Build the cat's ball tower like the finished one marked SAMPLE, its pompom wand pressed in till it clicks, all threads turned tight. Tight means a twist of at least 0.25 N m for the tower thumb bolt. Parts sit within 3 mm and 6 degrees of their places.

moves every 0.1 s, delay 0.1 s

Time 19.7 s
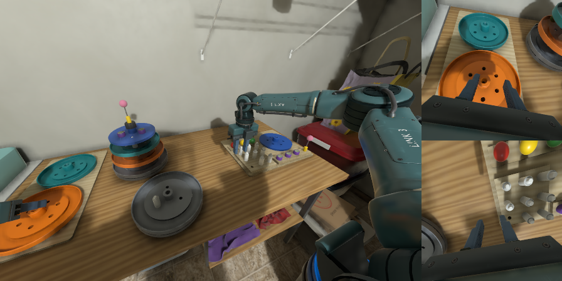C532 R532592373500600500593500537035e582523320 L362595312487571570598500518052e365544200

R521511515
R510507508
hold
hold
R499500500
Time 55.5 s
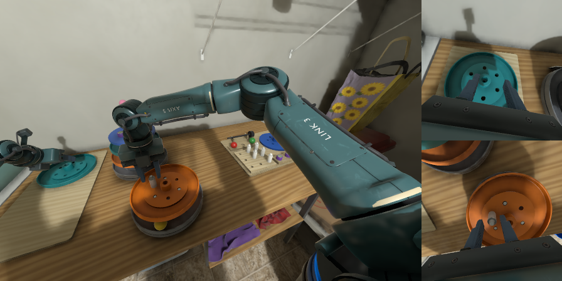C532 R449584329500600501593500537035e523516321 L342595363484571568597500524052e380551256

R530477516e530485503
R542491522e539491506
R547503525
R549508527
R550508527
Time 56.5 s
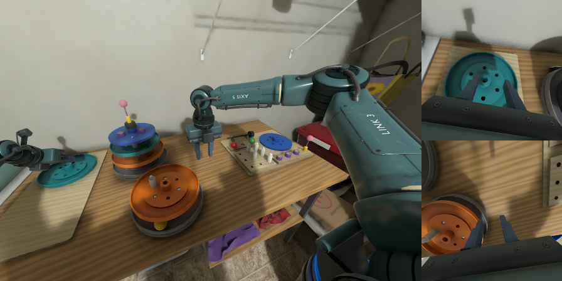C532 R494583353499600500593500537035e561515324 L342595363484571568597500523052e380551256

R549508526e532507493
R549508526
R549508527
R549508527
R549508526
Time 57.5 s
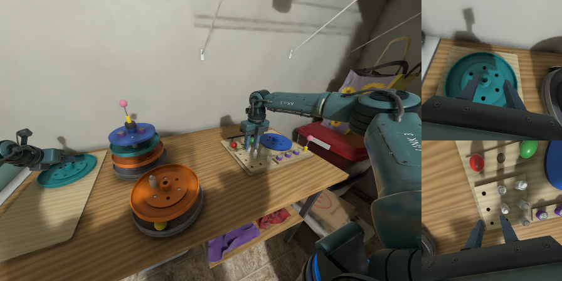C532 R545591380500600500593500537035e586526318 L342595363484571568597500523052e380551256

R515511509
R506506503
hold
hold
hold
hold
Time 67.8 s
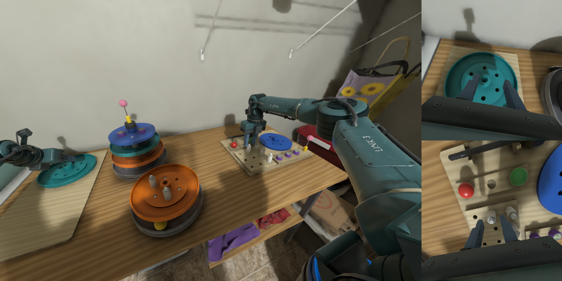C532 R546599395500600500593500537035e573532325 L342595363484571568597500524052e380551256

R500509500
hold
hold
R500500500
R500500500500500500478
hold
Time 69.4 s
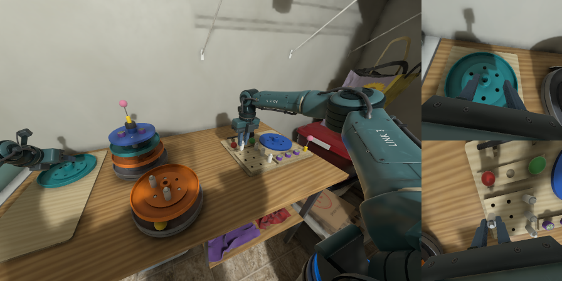C532 R532591385500600501593500537018e575526323 L342595363484571568597500524052e380551256

R454492466499500500500
R453492465
R454493466
R454492466
R454491466e476487503
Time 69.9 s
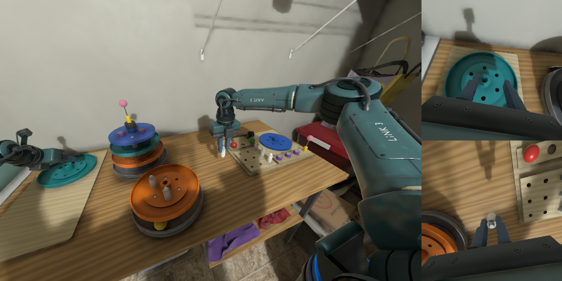C532 R508587367500600500593500537018e570521324 L342595363484571568597500524052e380551256

R454492466
R454492466
R455492466500500500500
R455492467
R455493467
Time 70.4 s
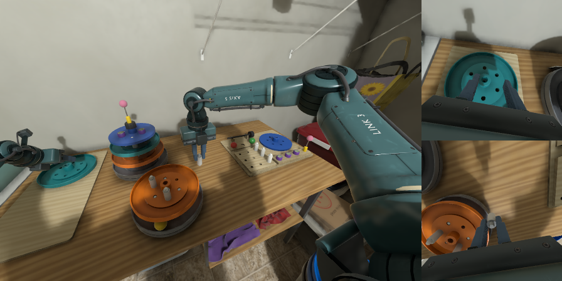C532 R484583349500600500593500537018e556516325 L342595363484571568597500524052e380551256

R457495469
R466500475
R478505483
R490505492e490498498
hold
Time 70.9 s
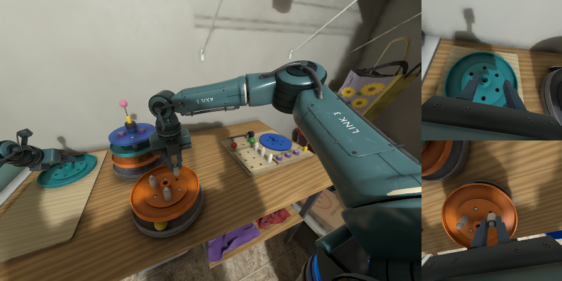C532 R467583336500600500593500537018e541514324 L342595363484571568597500524052e380551256

R499500500
hold
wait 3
R501506500
R501512500
R501513500
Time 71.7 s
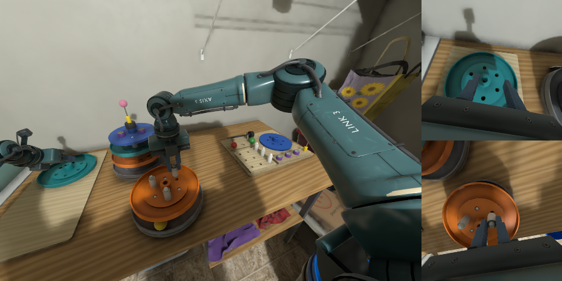C532 R467583336500600500593500537018e540513324 L342595363484571568597500524052e380551256

R500510500
R500508500
R500507500
R500504500
hold
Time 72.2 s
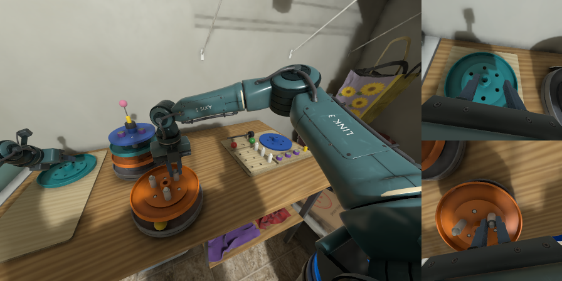C532 R467589336500600500593500537018e539516325 L342595363484571568597500524052e380551256

hold
R500502500500500500527
hold
hold
hold
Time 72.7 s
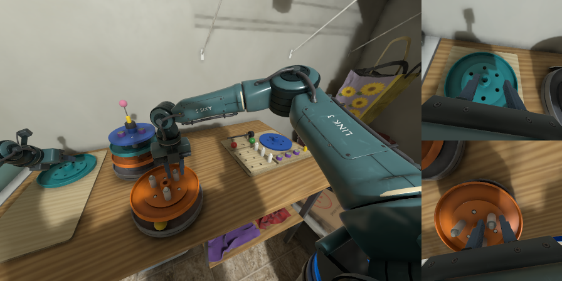C532 R467589336500600500593500537037e539516325 L342595363484571568597500524052e380551256

hold
hold
R500494500
R500484500
R504475505502500501500
R513471513505500502500
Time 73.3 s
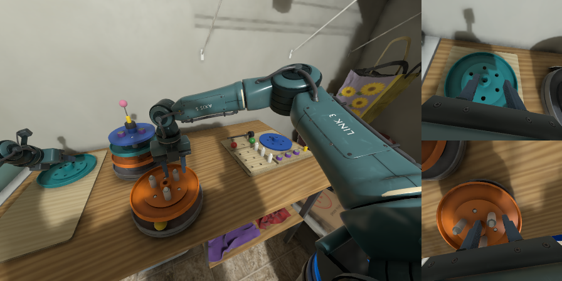C532 R467586336500600500593500537045e540515325 L342595363484571568597500524052e380551256

R524478522506500502500
R533492531506500502500
R538504536506500502500
R540509537506500502500
R540509537506500503500e535507498
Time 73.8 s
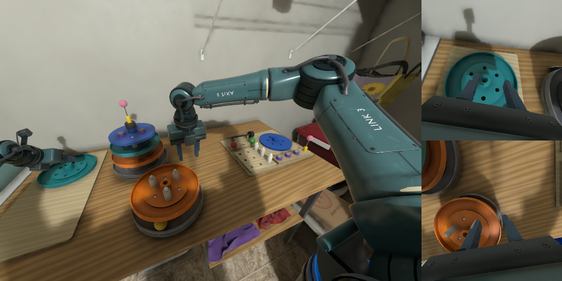C532 R480579349496599510593500537045e554512324 L342595363484571568597500523052e380551256

R540510538506500502500
R539509537506500502500
R539509537506500502500
R540509537506500502500
R541510538506500502500
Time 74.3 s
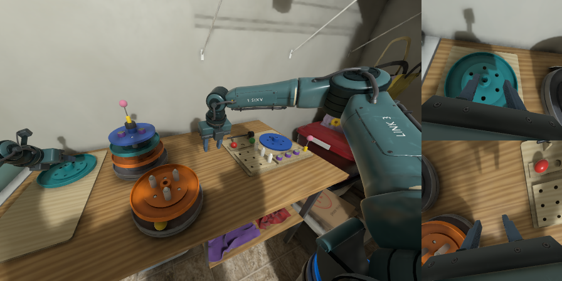C532 R500583368492598520593500537045e571517322 L342595363484571568597500523052e380551256

R540509538506500503500e523511494
R540509537506500503500e520510494
R539509536506500502500
R540509537506501502500
R539508537506501502500
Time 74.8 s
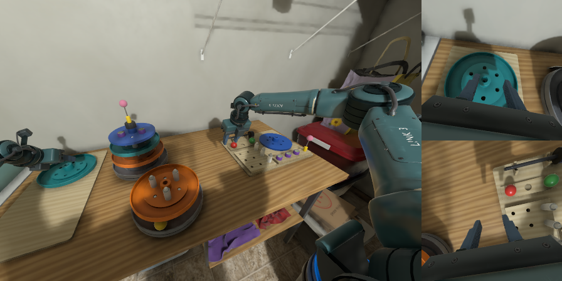C532 R522588387487594530593500538045e582523320 L342595363484571568597500524052e380551256

R540509537506500502500
R539509537506500502500
R540509537506500502500
R539509537506500503500
R539510536506500503500
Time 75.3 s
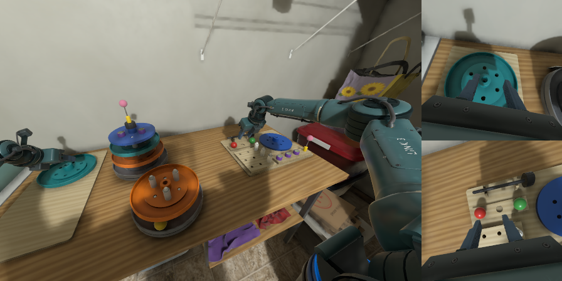C532 R542593406484590540593500537045e586531319 L342595363484571568597500524052e380551256

R532512530505500502500
R522513521504500501500
R512511511
R504505505
hold
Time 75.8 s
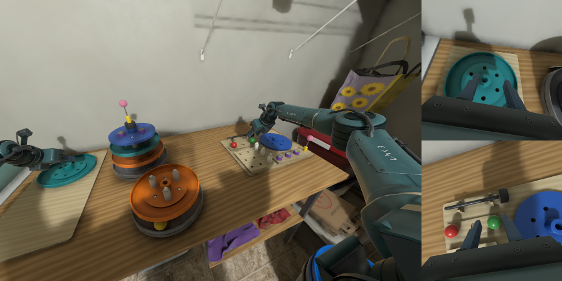C532 R557599419481587546593500537045e583539322 L342595363484571568597500524052e380551256

hold
hold
hold
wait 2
R500510499
R500520499
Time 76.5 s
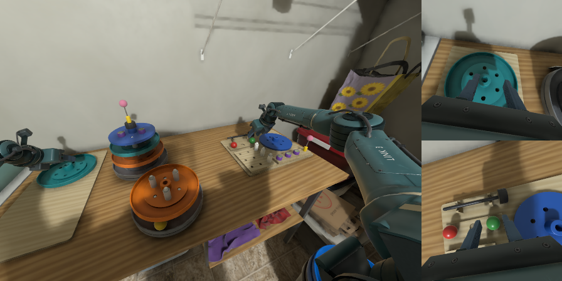C532 R557599420481587546593500537045e583539322 L342595363484571568597500524052e380551256

R500523499
R500518500
R500510500
hold
R500500500
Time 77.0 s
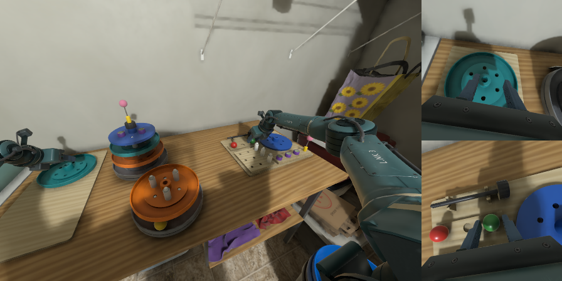C532 R557608419481587546593500537045e582543322 L342595363484571568597500524052e380551256

hold
R500500500500500500485
hold
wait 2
R500499500
R499489498
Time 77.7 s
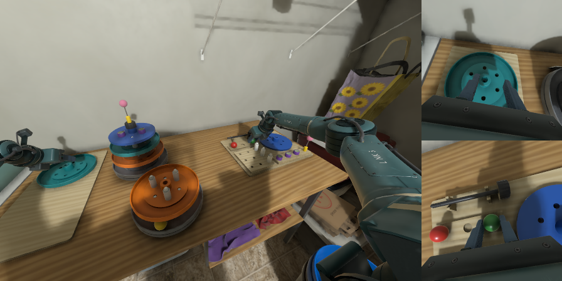C532 R557608419481587546593500537034e582543322 L342595363484571568597500524052e380551256

R495478493e509483495
R484474480500499500500e519475488
R473479465500498500500
R467487457500498500500
R465492455500498500500
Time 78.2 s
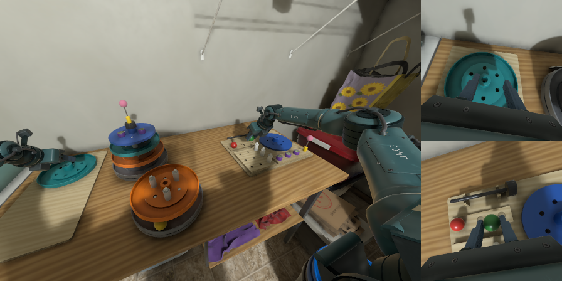C532 R551599412481586546592500538034e589535318 L342595363484571568597500524052e380551256

R465494454499497500500
R464494453
R465494454500498500500
R465495454500498500500
R465495455499498500500e499492499
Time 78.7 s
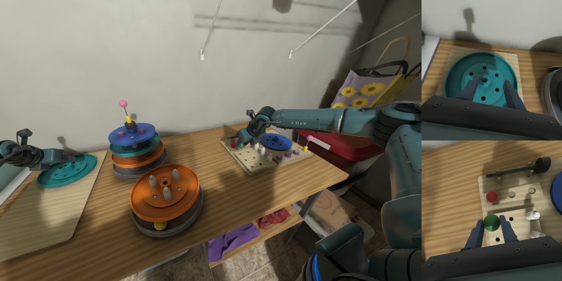C532 R532595388479586546591500542034e597530312 L342595363484571568597500523052e380551256

R464494455499498500500
R463494454500497500500
R465495454
R465495455500498500500
R465495455499498500500e480488511
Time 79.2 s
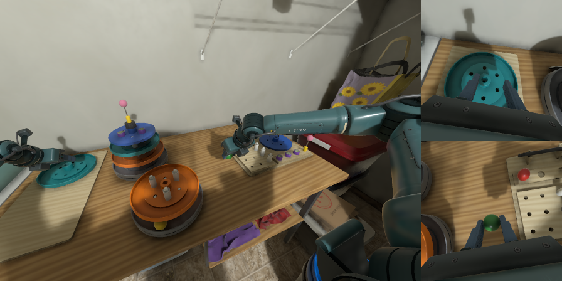C532 R514592364477586545589500545034e595526313 L342595363484571568597500524052e380551256

R464494454499498500500e475485513
R465494455500498500500e470486514
R464494454500498500500e465487515
R465495454499498500500e461488514
R465494454499498500500e457488513
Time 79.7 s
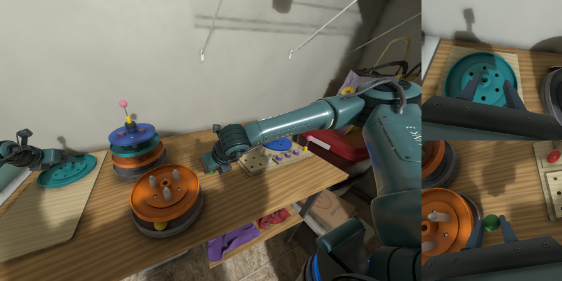C532 R495589340476586544588500548034e581520320 L342595363484571568597500524052e380551256

R465494454500498500500e451487511
R465495455500498500500e447487508
R466497457500498500500e447489505
R473502466499498500500e456495502
R483506478
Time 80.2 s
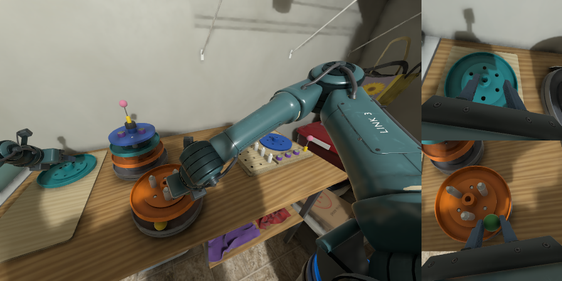C532 R477586317475586543586500551034e555514324 L342595363484571568597500524052e380551256

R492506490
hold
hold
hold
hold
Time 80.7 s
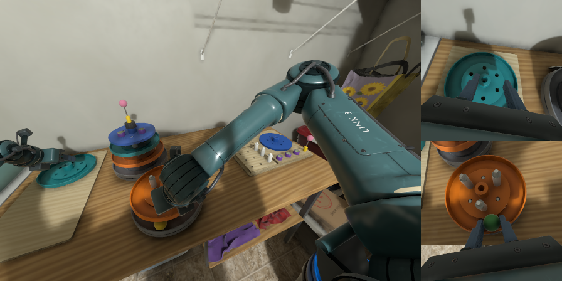C532 R473588311474587542585500552034e547514325 L342595363484571568597500523052e380551256

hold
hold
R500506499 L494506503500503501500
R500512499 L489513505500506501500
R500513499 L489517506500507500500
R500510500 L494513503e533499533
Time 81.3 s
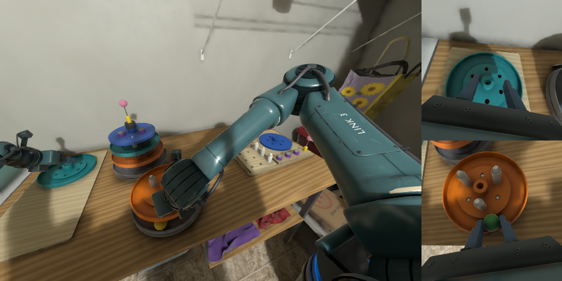C532 R473591311474587542585500552034e546515325 L340598364487571569598500518052e384552260

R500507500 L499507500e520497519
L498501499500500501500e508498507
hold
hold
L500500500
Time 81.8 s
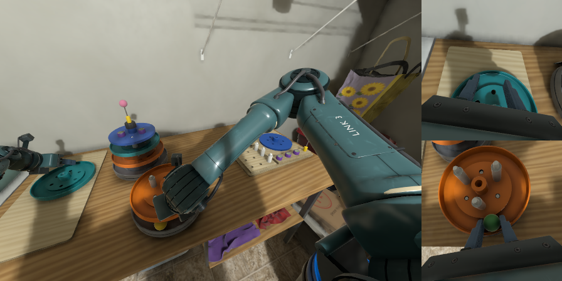C532 R473594311474587542585500552034e545517326 L339601364489571570599500515052e393552270

hold
hold
L499495499e481502481
L503496493500501500500e463505462
L508502486e462507458
L510501487500501499500
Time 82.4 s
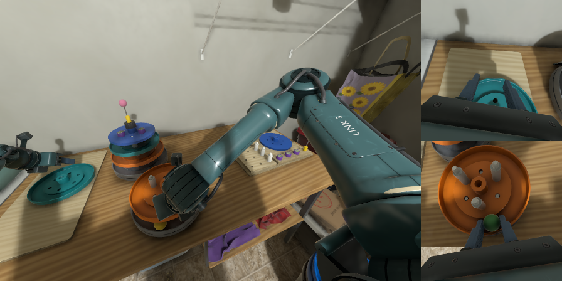C532 R473593311474587542585500552034e545517326 L339600363489571570599500515052e386552263

L511497486500502499500
L516494478500503500500
L519493470500503500500
L519494471501503499500
L515496479
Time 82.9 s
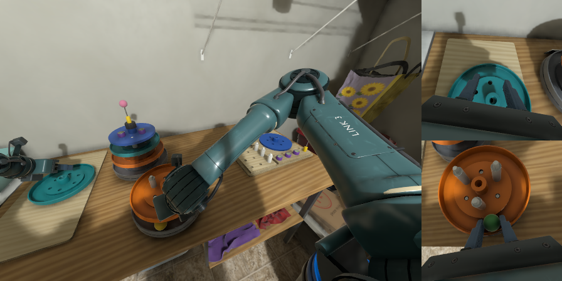C532 R473594311474587542585500552034e545517326 L346598353491571570599501512052e373552243

L509499488
L504500496499501500500
hold
hold
hold
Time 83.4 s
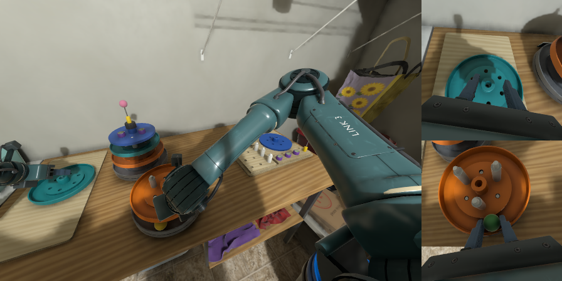C532 R473594311474587542585500552034e545517326 L350597347493571570599500510052e369551235

hold
hold
L497509500
L495519500
L496523500
L498518500
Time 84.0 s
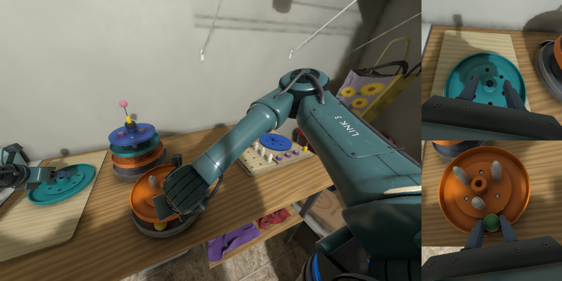C532 R473594311474587542585500552034e545517326 L349601347493571570599500510052e370553236

L500510500
hold
hold
R500500500500500500510 L500500500500500500473
R500500500500500500508
